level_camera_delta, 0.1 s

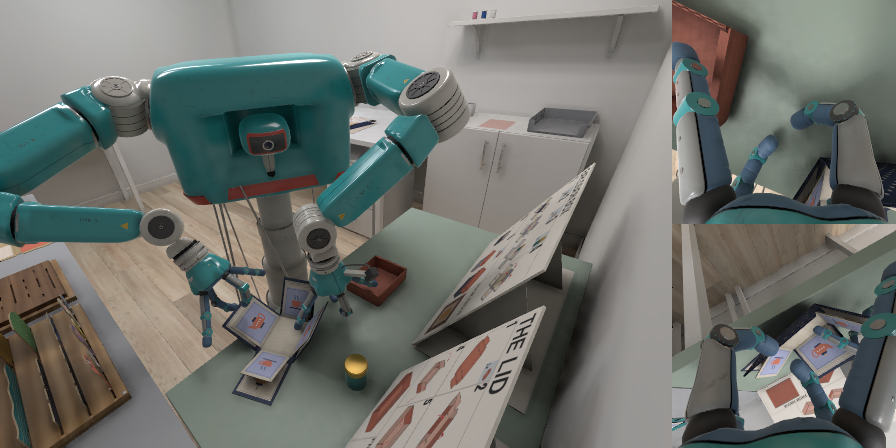R -216 455 442, 55 81 -18, 77 -58 -26, 21, tips 0 -16 109, 97 0 108, 0 18 111, -95 0 110. L -20 494 472, 16 98 7, 46 -1 -89, 22, tips 0 18 111, 92 0 112, 0 -18 111, -96 0 109. Base. Camera 508, -3 52 85, 100 5 0

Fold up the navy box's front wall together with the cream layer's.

R520486493497500490497t500503500i500500501m500500500r498500498 L503508504504501494501t500500500i503500497m500500500r519500514 B500500500
